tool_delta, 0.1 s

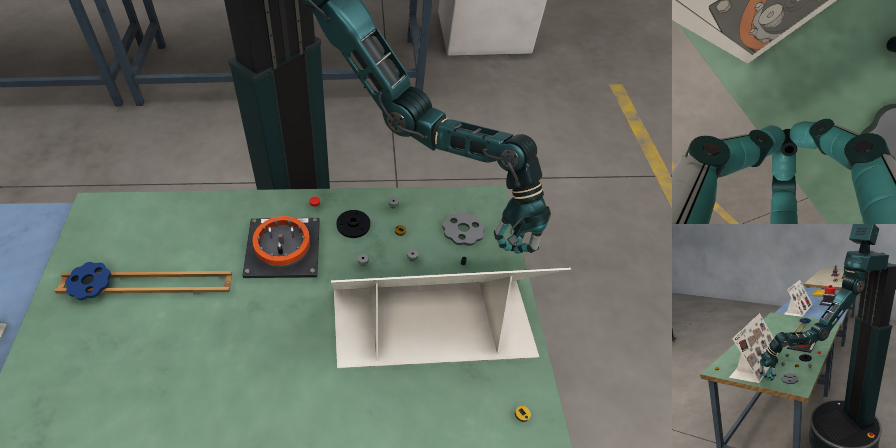R 376 1006 753, 0 100 0, -48 0 88, 6, tips 0 -8 152, 13 7 153, -10 6 152. Base. Camera 1859, -3 77 64, 100 4 0

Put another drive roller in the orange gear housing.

R529508473500500508494t500508497i489494495m509495495 B500500500
